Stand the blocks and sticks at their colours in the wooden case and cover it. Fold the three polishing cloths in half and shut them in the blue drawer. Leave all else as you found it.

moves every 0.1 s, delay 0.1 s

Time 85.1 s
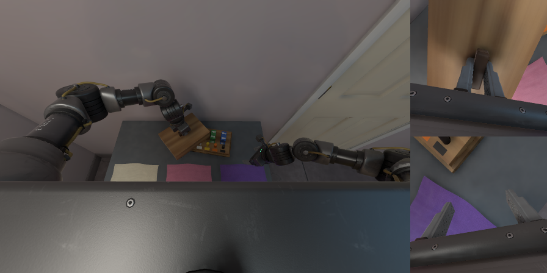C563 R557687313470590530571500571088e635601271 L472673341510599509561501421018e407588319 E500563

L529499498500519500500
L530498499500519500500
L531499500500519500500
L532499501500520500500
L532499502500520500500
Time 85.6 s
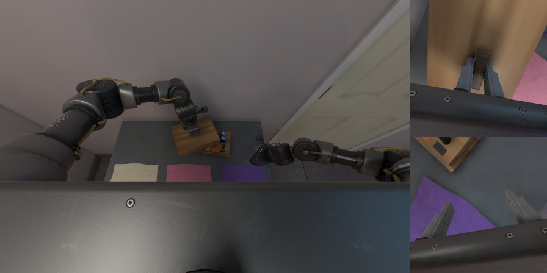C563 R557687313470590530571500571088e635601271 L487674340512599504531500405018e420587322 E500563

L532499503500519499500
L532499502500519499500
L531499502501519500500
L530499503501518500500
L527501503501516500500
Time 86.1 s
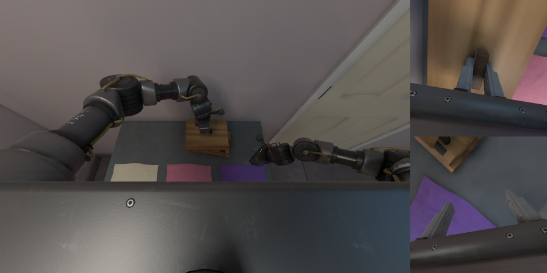C563 R557687313470590530571500571088e635601271 L502674342514599500498500400018e437585324 E500563

L521507502500513500500
L511516500500507500500
L503522500
L499520499
L499513500
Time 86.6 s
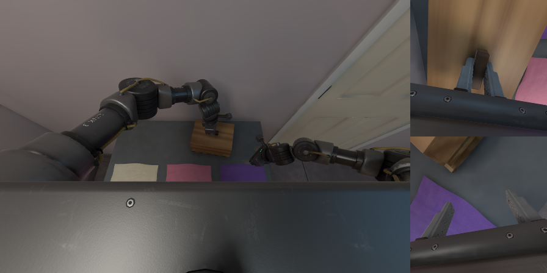C563 R557687313470590530571500571088e634601271 L509681342513599498483500401018e449587322 E500563

L499507499
hold
hold
hold
L501499500
hold
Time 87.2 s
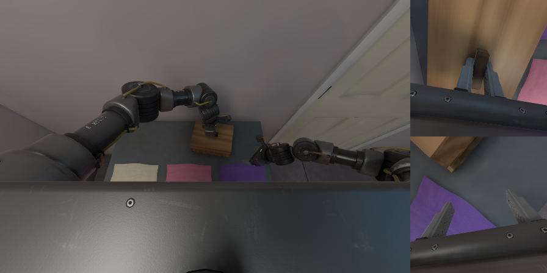C563 R557687313470590530571500571088e634601271 L509684342513599498483500401018e450589321 E500563

L502501500500501500500
L501503500
L500504499
L499505500
L499506500
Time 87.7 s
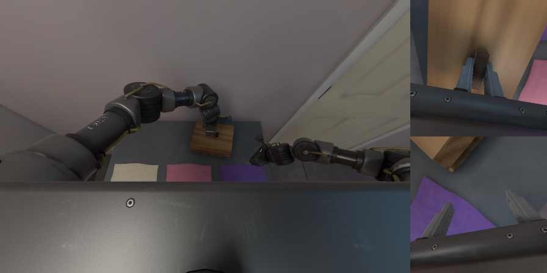C563 R557687313470590530571500571088e634601271 L510685342513599498482500402018e451589321 E500563

L499507500
L500506500
L500505500
L500504500
L500503500
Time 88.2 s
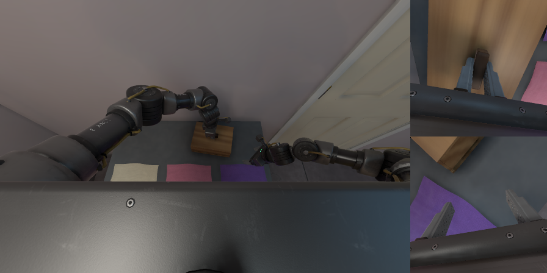C563 R557687313470590530571500571088e635601271 L510688342514599498482500402018e452591319 E500563

hold
hold
hold
L499501500500500500524
L499499500
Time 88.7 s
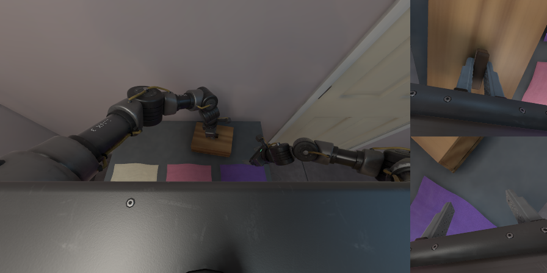C563 R557687313470590530571500571088e635601271 L510688343514599498482500402018e452591319 E500563

L499491500
L497483499
L490477497
L482477495
L477481494
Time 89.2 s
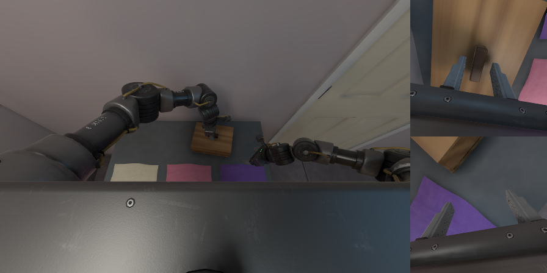C563 R557687313470590530571500571088e634601271 L508683342514599498482500402042e448589321 E500563

L476487493
L479493492
L484495494
L491497497
hold
